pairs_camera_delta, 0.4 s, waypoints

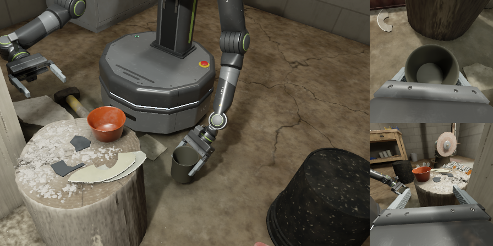R -431 -117 966, 71 63 -31, -66 45 -60, 110. L -6 152 1168, -62 77 12, -62 -58 53, 94. Camera 989, 11 -73 -67

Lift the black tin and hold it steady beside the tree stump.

R: position x=+0 y=+0 z=+0 | L: position x=+2 y=-14 z=-13 rotation rx=-0.1 ry=-0.2 rz=+0.1 grip=-6
